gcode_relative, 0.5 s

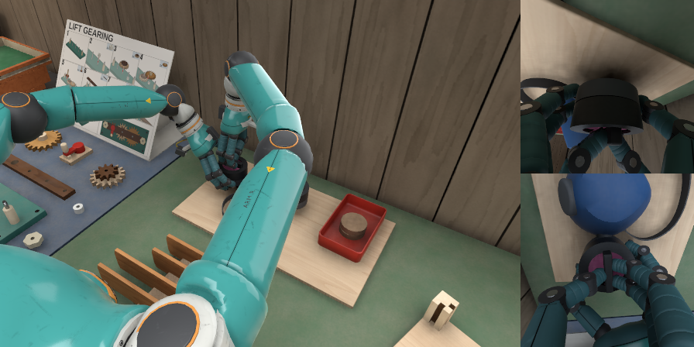R 630 -91 87, -8 9 -99, -97 21 10, 2, tips 0 -9 143, 12 11 146, -12 11 146. L 627 -86 44, 4 -59 -80, 100 7 -1, 65, tips 0 42 145, 12 -40 147, -12 -40 146. Base. Camera -99 -353 691, 74 20 -64, 27 -96 2

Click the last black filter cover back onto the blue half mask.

T1 G91 G1 X-0.1 Y0.1 Z-3.6 A0.0 B0.0 C0.0 S0.0
T1 M100 (index) 0.0 0.3 1.6
T1 M100 (middle) 0.0 1.1 2.0
T2 G91 G1 X0.0 Y0.2 Z2.0 A0.0 B0.0 C0.0 S50.0
